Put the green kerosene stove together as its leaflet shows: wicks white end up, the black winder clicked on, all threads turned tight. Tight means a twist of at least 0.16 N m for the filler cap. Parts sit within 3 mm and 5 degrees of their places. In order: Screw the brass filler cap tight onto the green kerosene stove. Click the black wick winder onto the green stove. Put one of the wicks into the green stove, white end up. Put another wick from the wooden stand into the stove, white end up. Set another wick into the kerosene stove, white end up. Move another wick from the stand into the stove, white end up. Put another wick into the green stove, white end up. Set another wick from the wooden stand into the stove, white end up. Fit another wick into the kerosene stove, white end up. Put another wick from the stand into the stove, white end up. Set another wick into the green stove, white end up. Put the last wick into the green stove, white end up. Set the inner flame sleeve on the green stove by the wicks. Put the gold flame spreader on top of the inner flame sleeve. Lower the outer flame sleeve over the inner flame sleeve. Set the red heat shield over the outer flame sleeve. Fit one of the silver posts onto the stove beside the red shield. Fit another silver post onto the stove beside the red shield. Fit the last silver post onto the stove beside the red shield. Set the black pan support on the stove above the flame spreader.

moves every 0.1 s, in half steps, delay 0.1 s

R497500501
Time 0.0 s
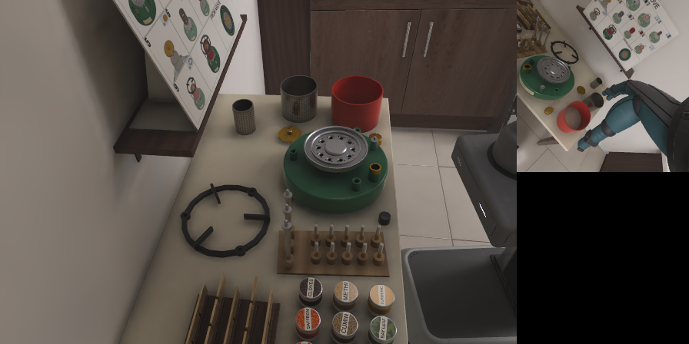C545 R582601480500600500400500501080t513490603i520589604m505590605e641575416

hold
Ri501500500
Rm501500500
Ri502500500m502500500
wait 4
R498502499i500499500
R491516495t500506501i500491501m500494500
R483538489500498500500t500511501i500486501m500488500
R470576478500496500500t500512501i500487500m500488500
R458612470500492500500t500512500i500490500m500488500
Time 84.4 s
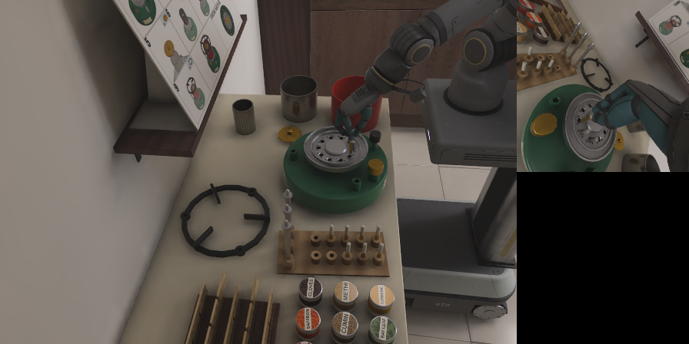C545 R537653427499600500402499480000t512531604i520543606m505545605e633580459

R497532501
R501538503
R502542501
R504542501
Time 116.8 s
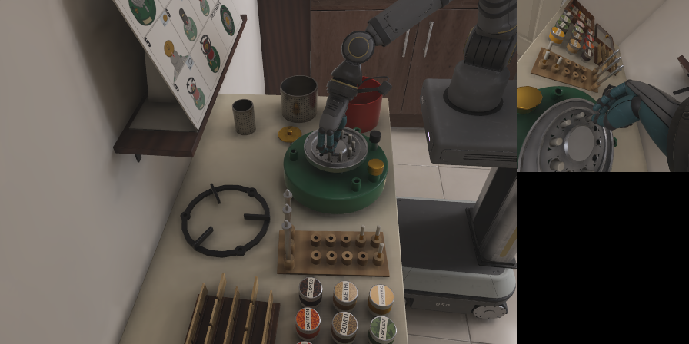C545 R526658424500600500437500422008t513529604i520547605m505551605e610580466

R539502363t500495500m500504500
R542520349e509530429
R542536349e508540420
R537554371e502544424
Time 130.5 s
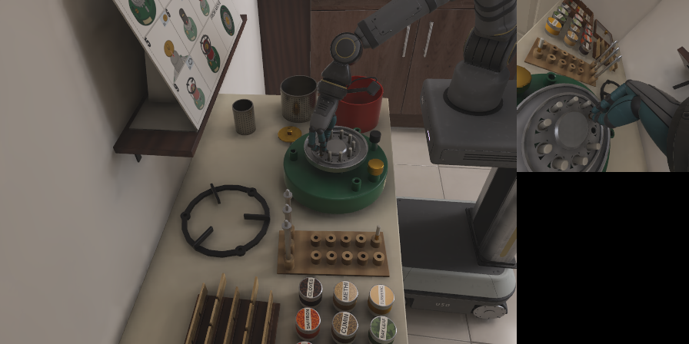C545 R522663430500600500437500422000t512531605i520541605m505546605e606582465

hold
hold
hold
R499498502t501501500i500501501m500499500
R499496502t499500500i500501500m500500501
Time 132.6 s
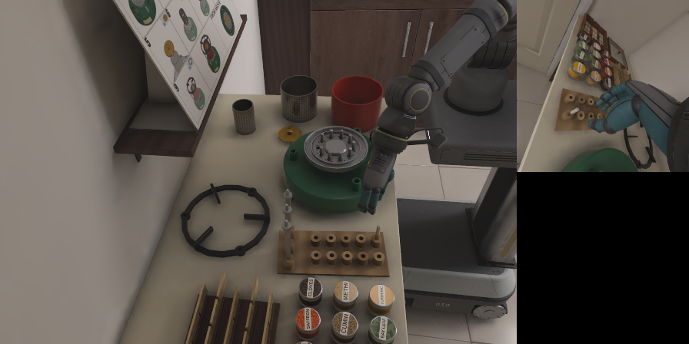C545 R544665386501600501437501422025t512520605i520558605m505558605e616586450

R505526491
R503512499
hold
hold
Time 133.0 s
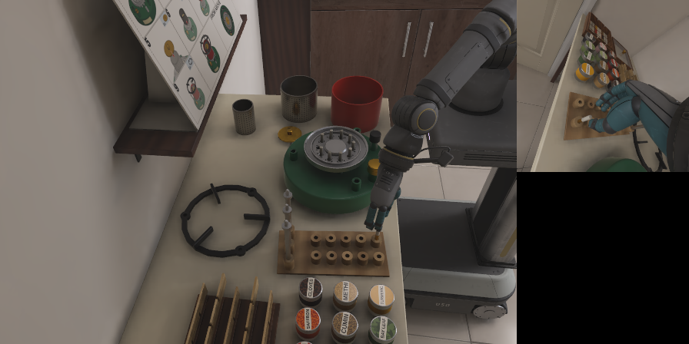C545 R546671382501600500437501422025t512520605i520558605m505558605e616589447

hold
R499516504t500505500i500497500m500497500
R499532504499500502500t500507500i500495500m500495500
R501540504i500495500m500495500e491512490
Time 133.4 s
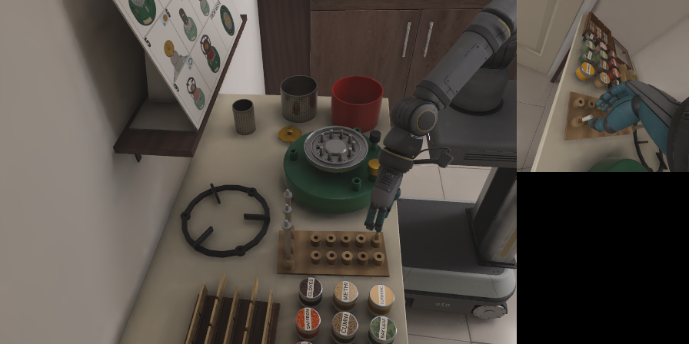C545 R546672382500600500437500422021t513522605i520557606m505557605e615589447

R499534502t500506500i500494500m500495500e493510491
R501522503t500506500i500494500m500495500e496508492
Rt500506500i500494500m500495500
Rt500506500i500494500m500494500
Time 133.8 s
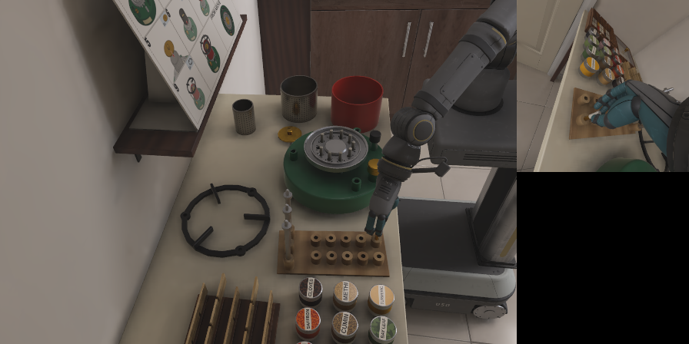C545 R546677382500600500437500422007t513530605i520550606m505550606e614590446

Rt500506500i500494500m500494500
Rt500502499i500494499m500496499
Rt500505498i500498499m500499499
hold
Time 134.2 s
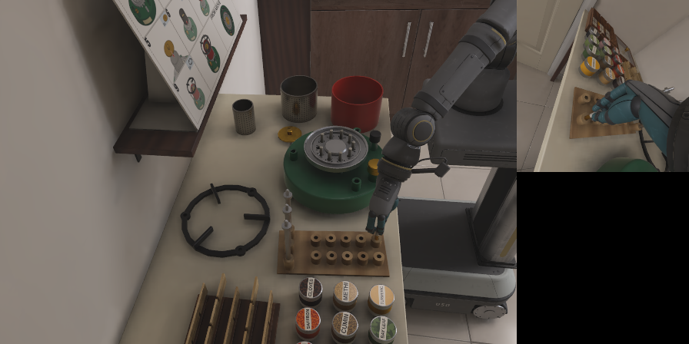C545 R546678382500600500437500422000t513532606i520544606m505546606e614590446

Ri500501500m500499499
hold
hold
R499480502t500503499i499498499
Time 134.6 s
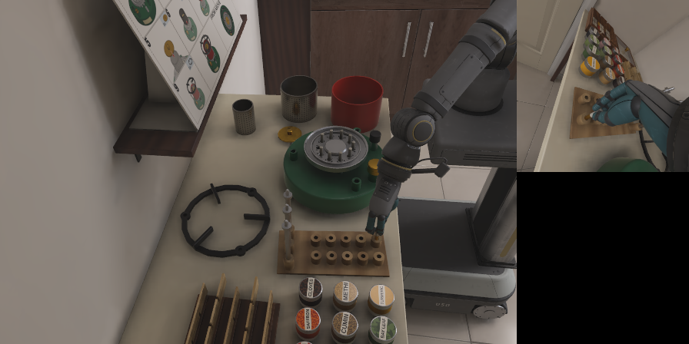C545 R546678382500600500437500422000t513534605i521546606m505547606e614590446

R499458504
R493428514498506499500
R484408532500514500500
R470396566500528500500
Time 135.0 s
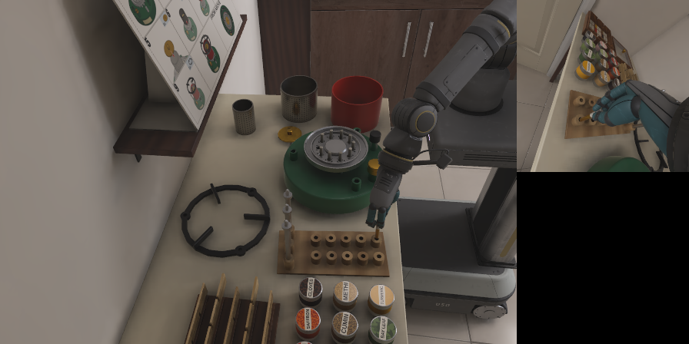C545 R546671383500600500436500423000t513534605i520545605m505547606e616589447

R455392594500538500500
R444400618500546500500
R437410630500550500500e526474539
R434424640501552498500e519480530
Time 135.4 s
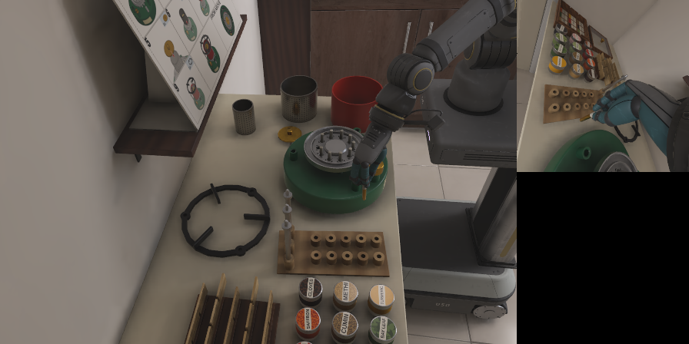C545 R539653398500600499421499438000t513534605i520545605m505547606e621583454

R433434644501552498500e511486523
R432452646501550498500e500492517
R434474640502546501500
R445506616502538501500
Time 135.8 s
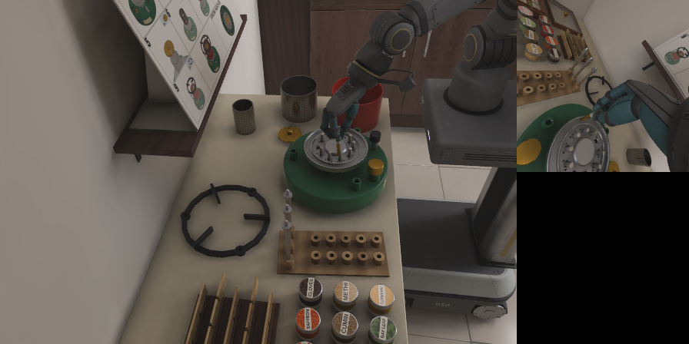C545 R528643421500600499407500463000t513534605i520545605m505547606e623580459

R459534589502528501500
R476548555502518501500
R487546529500512500500
R494530511
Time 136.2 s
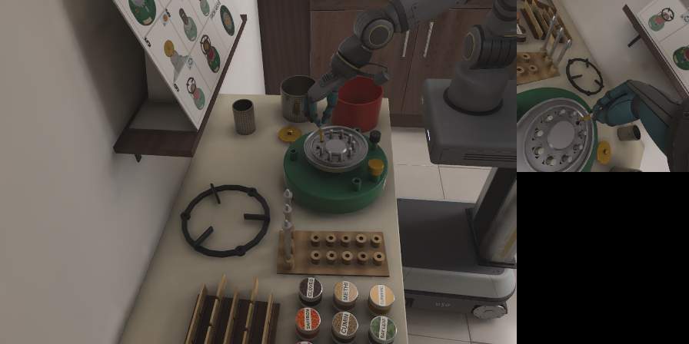C545 R521648435500600500402500479000t513534605i520545605m505547606e621581459

R498514506500504500500
R499504502
hold
hold
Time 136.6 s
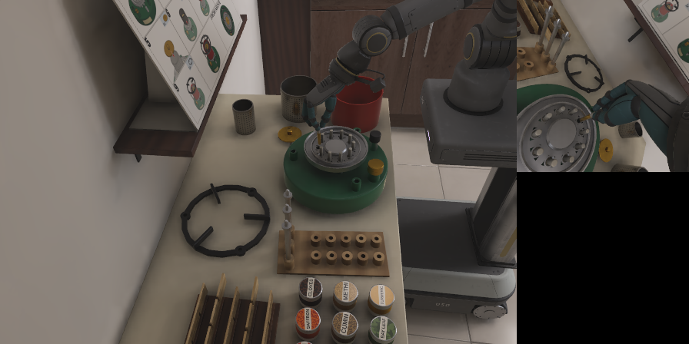C545 R521651436500600500402500481000t513534605i520545605m505547606e620581457

hold
R497506503
R494514504
R492522504
R495526502
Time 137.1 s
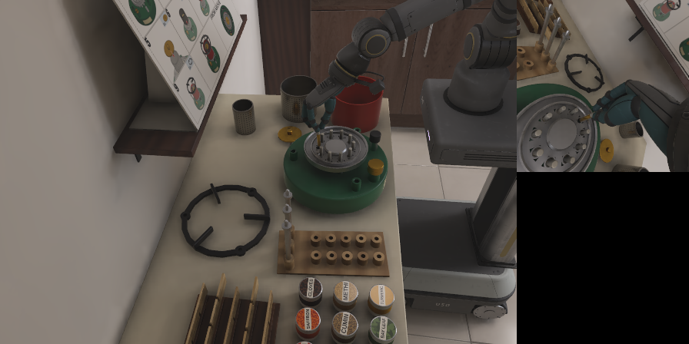C545 R520652436500600500402500481000t513534605i520545605m505547606e619582457

R499532502
R504538501
R506542502
R506540502
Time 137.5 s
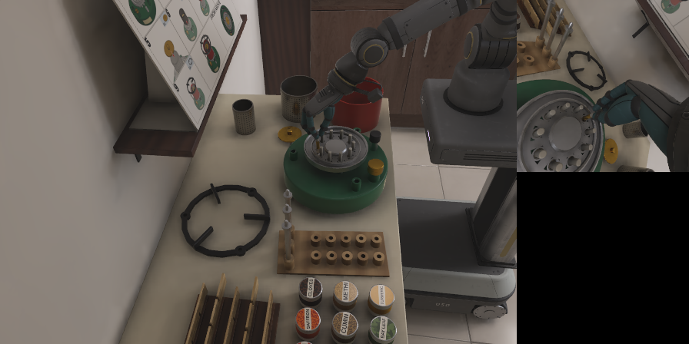C545 R520658436500600500402500481000t513534605i520545605m505547606e617582456

R506534502
R504524501
hold
hold
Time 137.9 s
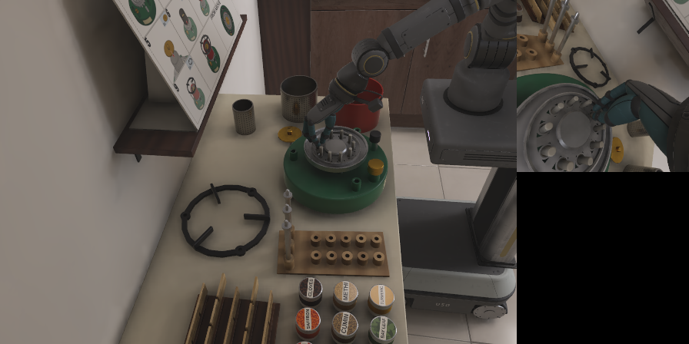C545 R521663436500600500402500481000t513534605i520545605m505547606e616583456

R499502502
hold
R499500502
hold
Rt500502500i500499500
R499498502t500501500i500500501m500499500
R499490502t500499500i500501500m500501500
R499480502t500498500i500502500m500502500
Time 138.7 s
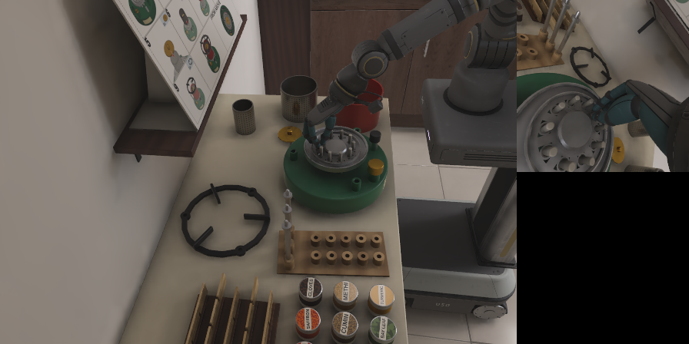C545 R521664436500600500402500481001t513533605i520546606m505547606e616583456

R499472502t500497500i500503499m500503500
R501472503t500497500i500504500m500503500
R501478503t500492500i500508500m500508500
R499486502t500490500i500510500m500509500
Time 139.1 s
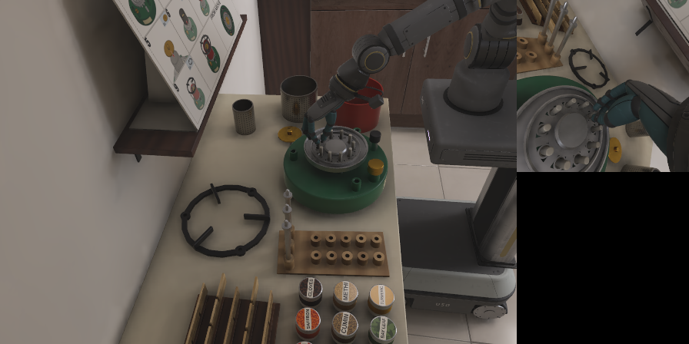C545 R521660436500600500402500481006t513530605i520548606m505550606e617582456

Rm500506500
Ri500504500
hold
hold
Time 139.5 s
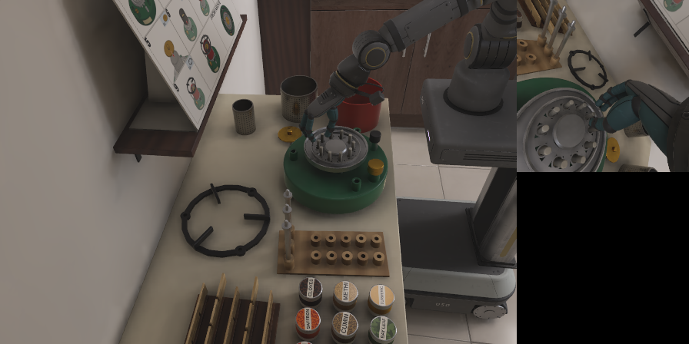C545 R521659436500600500402500481024t513521605i520558606m505558606e618582457

R489488513
R475480529500502500500t500494500i500506500m500506500
R445476563500504500500t500488500i500512500m500512500e463504508
R417480593500508500500t500484500i500516500m500516500e439512510
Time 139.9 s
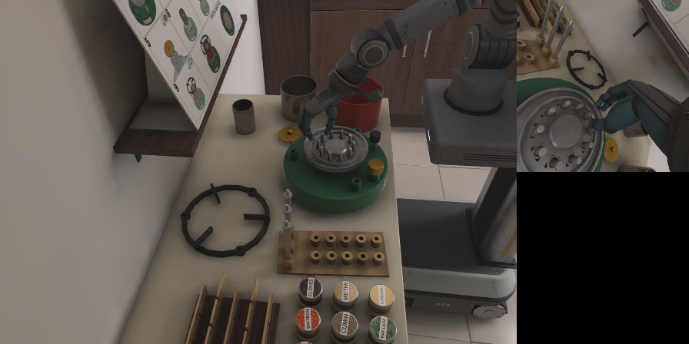C545 R520657437500600500402500481027t513520605i520559606m505559606e617582457

R395488619500510500500t500482499i500517499m500517499e415524512
R384498630500512500500t500482499i499514500m500517499
R383506634499512502500
R383514634499514502500i500506500
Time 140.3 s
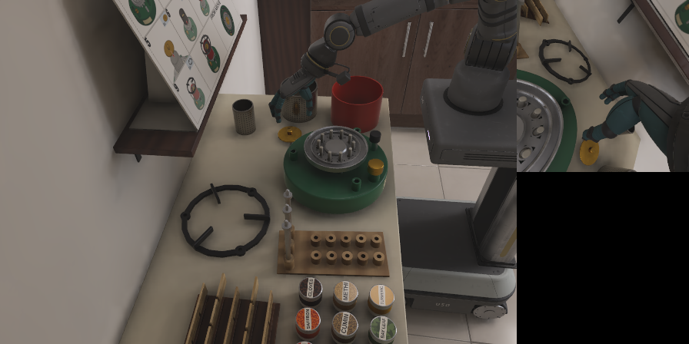C545 R505655454500600500401501486068t512499605i520580606m505580605e605585459

R383524634499514502500
R385532628499512502500
R398546616499510502500
R416554597499508502500
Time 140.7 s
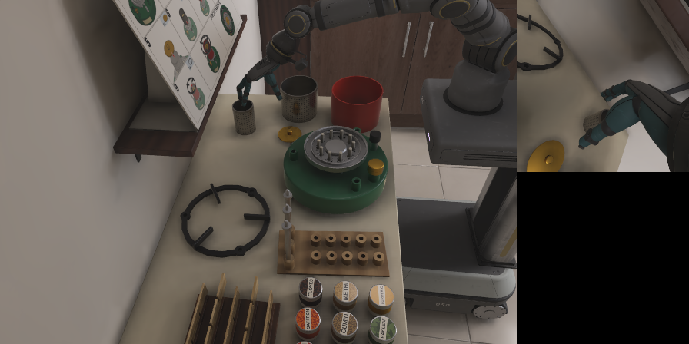C545 R485658475501600500400501494080t512493604i520586605m505586605e586595465

R442556566499506502500
R467548537
R486530516
R496514505499502502500
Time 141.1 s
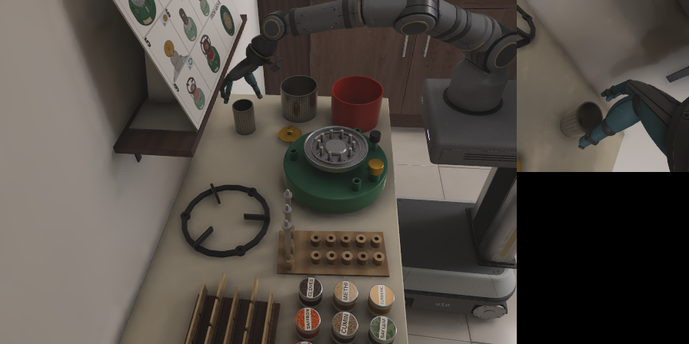C545 R474667488501600500400501497080t512493604i520586605m505586605e574607473

hold
hold
hold
hold
R500504500
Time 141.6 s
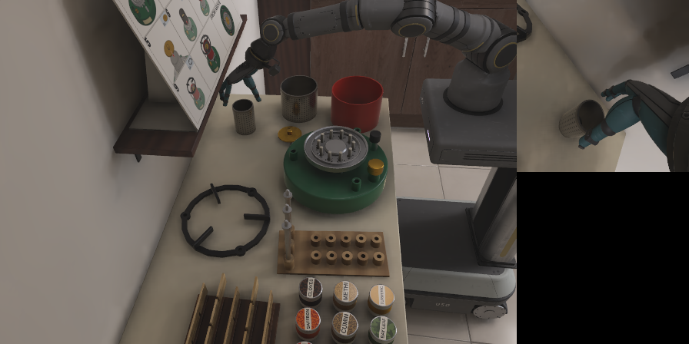C545 R473669489500600500400500498080t512493604i520586605m505586605e574608473

R501508498
R501512498e499508491
R501514498
R500514500
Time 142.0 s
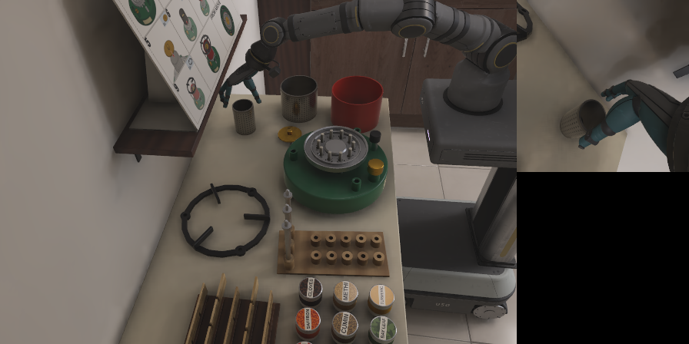C545 R473670489500600500400500498080t512493604i520586605m505586605e574608473

R500514500
R501514503
R502514501
R502514501
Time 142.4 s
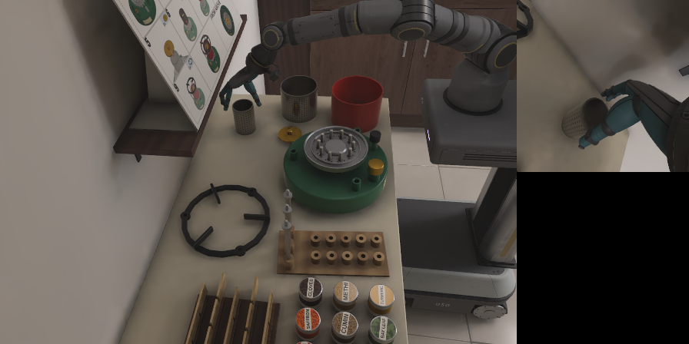C545 R473673488500600500400500498080t512493604i520586605m505586605e573609472

R500512500
R499508502
R499504502
hold
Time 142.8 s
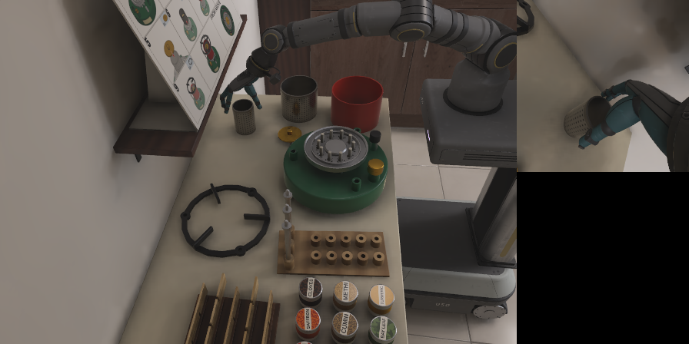C545 R473675488500600500400500498080t512493604i520586605m505586605e573610472

hold
R502500501t500504500i500499500m500496500
R501502503t500510500i500493500m500490500
Rt500512500i500490500m500487500
Rt500511500i500490499m500487500
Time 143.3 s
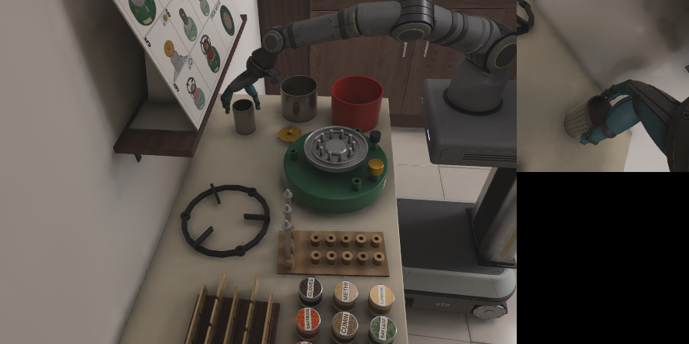C545 R473675488500600500400500498067t513499605i520580606m505579605e573610472

Rt500505500i500490499m500495500
Rt500502500i500501500m500500501
Rt500506500i500502500m500498500
Rt500511500i500500501m500496500
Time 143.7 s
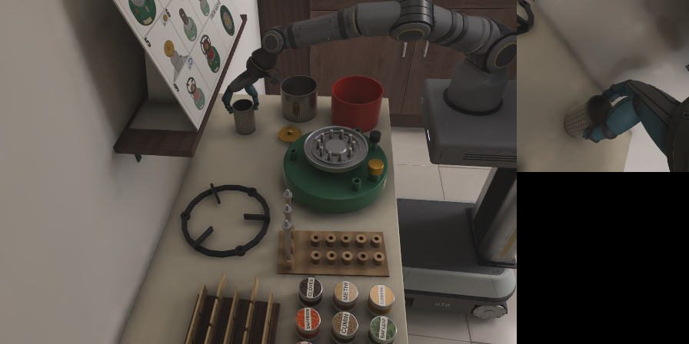C545 R473675489500600500400500498057t513504604i520574605m505573606e573610472

Rt500512500i500496500m500494499
Rm500493499
R502490501t500511500m500492499
R502472501500498500500
R515440495500494500500i499497500
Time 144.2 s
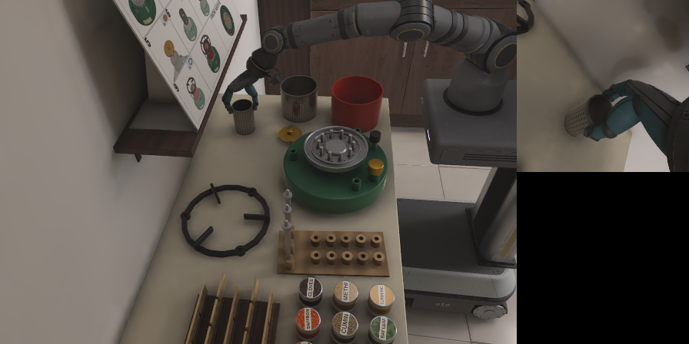C545 R473675489500600500400500498054t513506605i520573605m505573605e573610472

R536408488500490500500
R565386475500486500500
R588380464500482500500
R603386450500478500500
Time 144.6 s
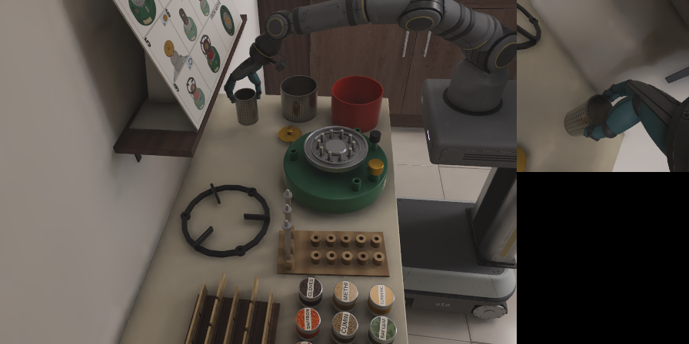C545 R478663487500600500400500494054t513507605i520573605m505573605e578602471

R612394439501474498500e613408488
R614404427501474498500
R614412416501472498500
R613422407499472497500
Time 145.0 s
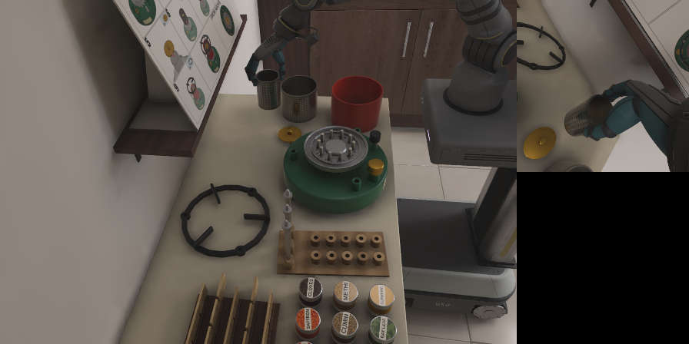C545 R495645477499600500402499480054t513507605i520573605m505573605e596586469

R610430397499472497500
R604444391499474497500
R596460384501474498500
R584482386501476498500
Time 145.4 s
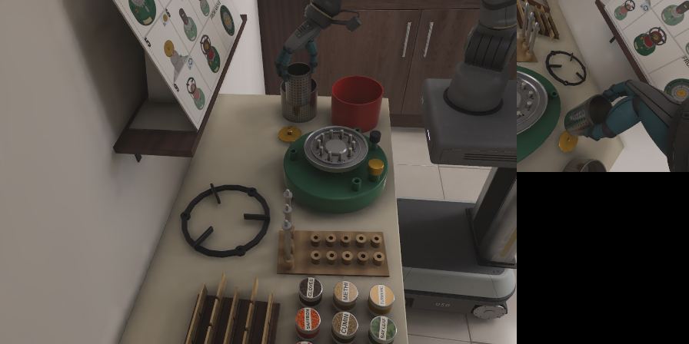C545 R513633461499600500406499466054t513507605i520573605m505573605e615576476

R574504391501478498500
R558524406501482498500
R545540423498484499500
R531548445498488499500
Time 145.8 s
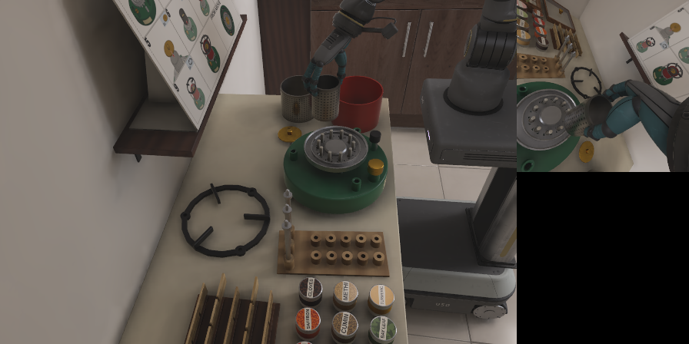C545 R526632443499600501411500454054t513507605i520573605m505573605e622574483

R517548464498492499500
R509540480500494500500
R503528492
R501516498
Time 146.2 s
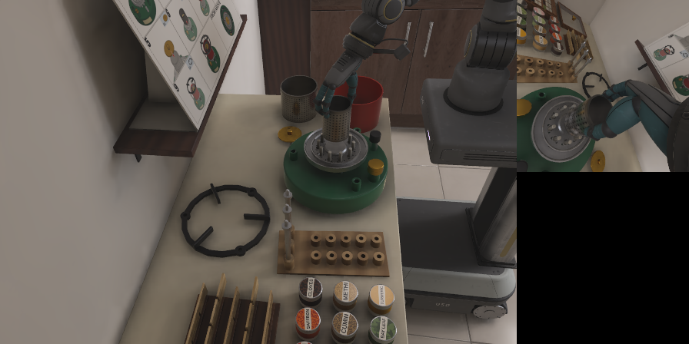C545 R530640435499600500414500449054t513507605i520573605m505573605e621575481

R499506502
hold
hold
hold
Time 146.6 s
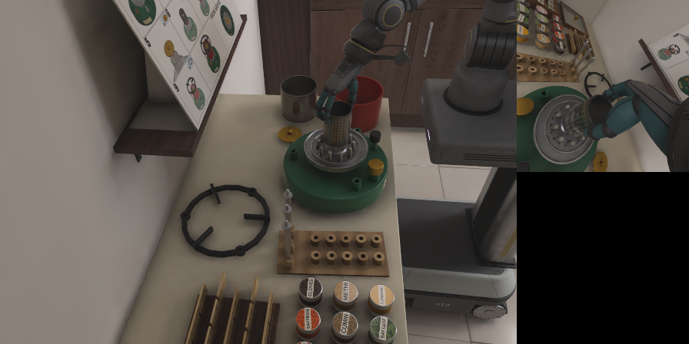C545 R530642434499600500414500448054t513507605i520573605m505573605e621575480

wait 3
R499502502499500497500
R499508502
R499514502
R499520502501500498500
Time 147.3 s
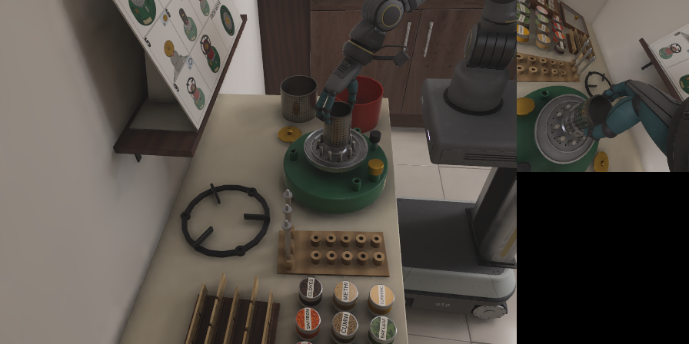C545 R530643434500600500414500448054t513507605i520573605m505573605e621575480

R499528502
R499532502
R499530502
R499524502
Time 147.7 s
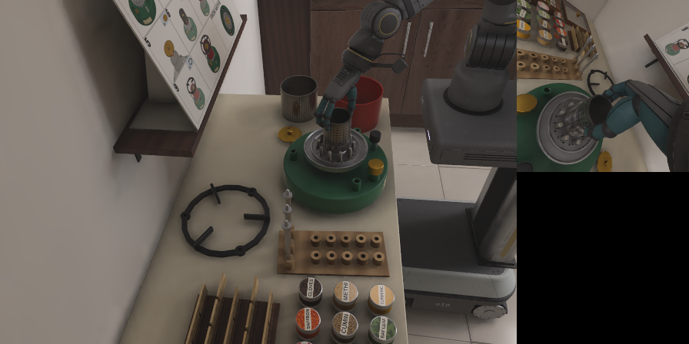C545 R530647434501600500414501448054t513507605i520573605m505573605e620575478

hold
hold
hold
R499500502
hold
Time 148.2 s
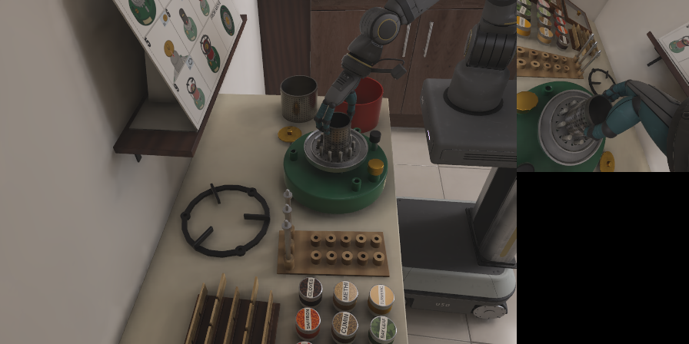C545 R531650434501600500414501448054t513506605i520573605m505573605e620575477

hold
hold
hold
R499502502
Rt499511499i500497500
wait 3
R499500502t500508499m500494499
R499496502t500503500i500499500m500498500
R499486502t500499500i500501500m500501500
R499472502t500499500i500502500m500501500
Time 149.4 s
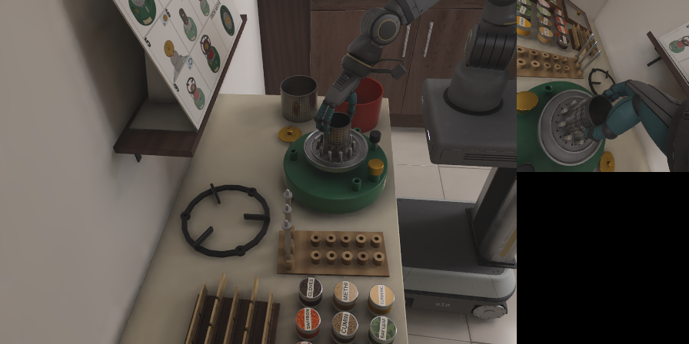C545 R530650434501600500414501448055t512506604i520574605m505574605e620575477

R499464502t500498500i500502500m500502500
R499466502t500498500i500503500m500502500
R499478502t500494500i500506500m500505500
Rt500492500i500507500m500508500
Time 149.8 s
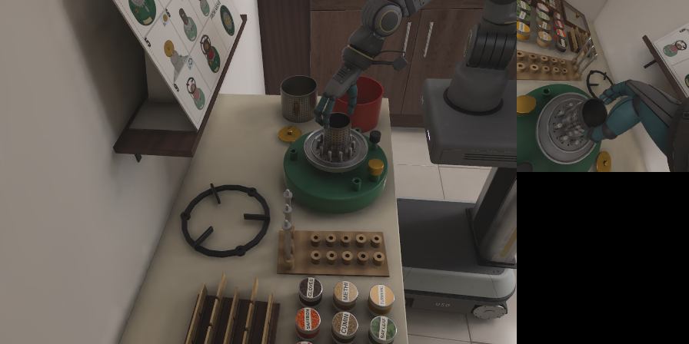C545 R530645434501600500414501448060t512503604i520577605m505576605e620575478

R499496502m500506500
hold
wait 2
R494494511t501506500i500494500m500495500
R485492524500504500500t501512500i500489500m500489500
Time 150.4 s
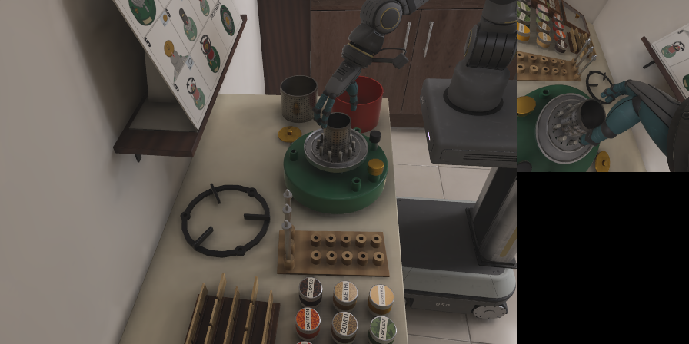C545 R530644434501600500414501448074t512496604i520583605m505583605e621575479

R467504556500508500500t500512500i500488500m500488500
R449526586500514500500t500511500i500488500m500488500
R434550610500518500500t500512500i500488500m500488500e464512464
R428568621499524502500t500502500i500499500m500499500
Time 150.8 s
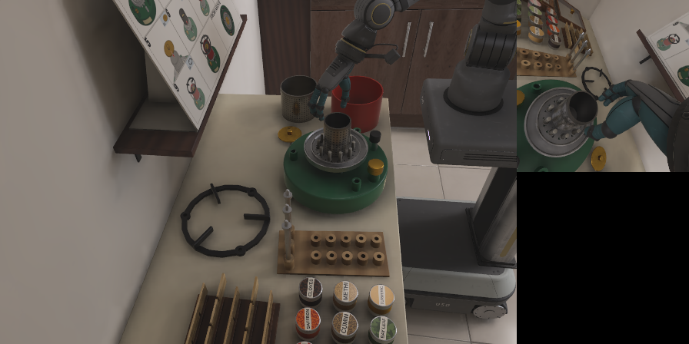C545 R526644441501600500413501451049t513508605i520570605m505570605e619575478

R427582624499526502500t500506499i499498499m500498499
R428594621499528502500t500502500i500496500m500496500
R433606614500528500500t500504500i500495500m500495500
R441616602500526500500t500500501i500499500m500498500
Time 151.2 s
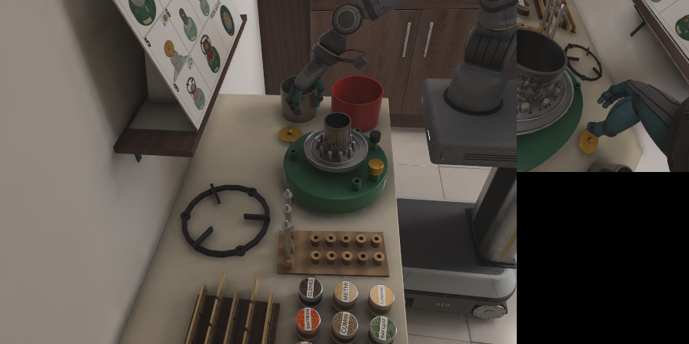C545 R514657461501600500407501464036t513515604i520564605m505564605e609579471

R453618581499524502500t500505500i500499500m500499500
R468610559499518502500t500502500i500499500m500499500e428544504
R484588532499512502500t500503499i500498500m500498500e448534502
R493562514502508501500t500500499i500499500m500499500e468524501
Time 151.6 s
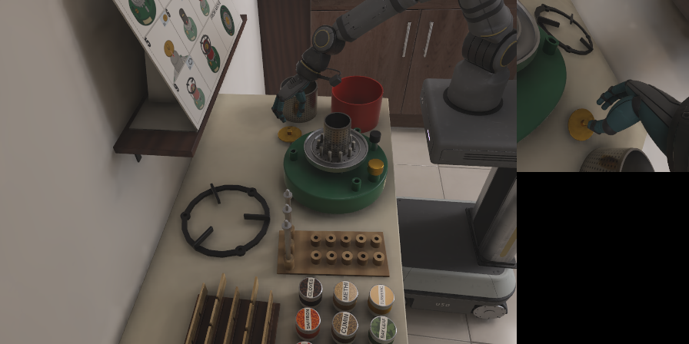C545 R506676475501600499403501477030t513519605i520561605m505561605e594586471

R498534506t500499500e484512503
hold
hold
hold
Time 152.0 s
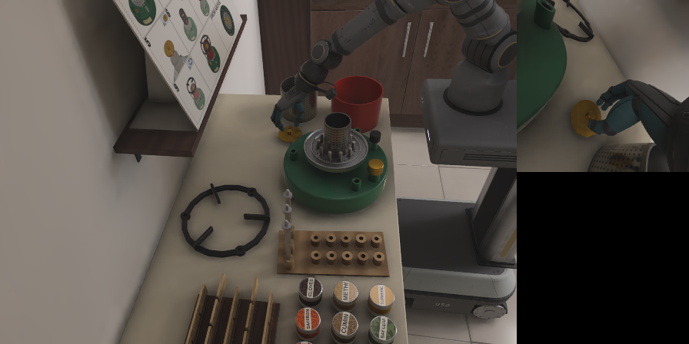C545 R505684477501600500402501481029t513518604i520560605m505560605e590590471

hold
hold
hold
R500498500
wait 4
R500504500
R498508499499500502500
R498512499
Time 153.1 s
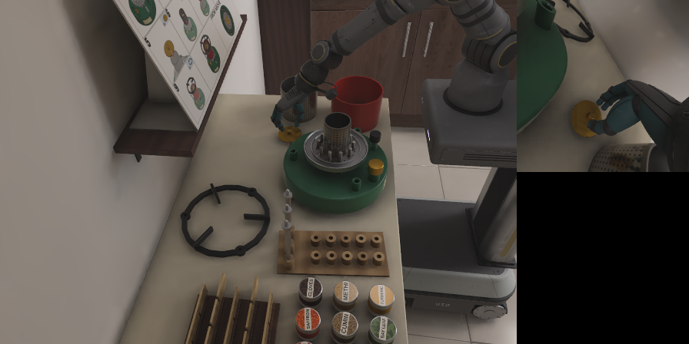C545 R505684477500600500402500481029t513518604i520560605m505560605e590589471

R498514499
R500514500
R500514500
hold
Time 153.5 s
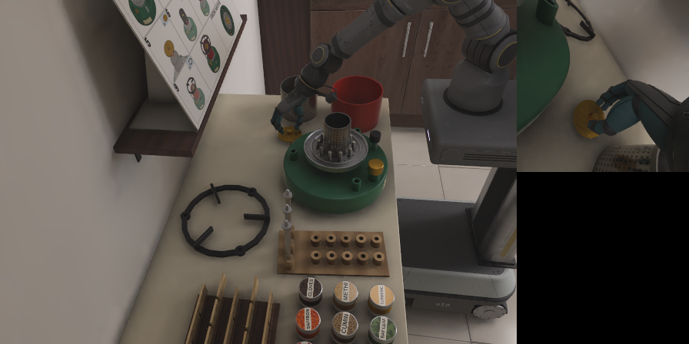C545 R504686477500600500402500481029t513518604i520560605m505560605e589590472

R500506500
hold
hold
hold
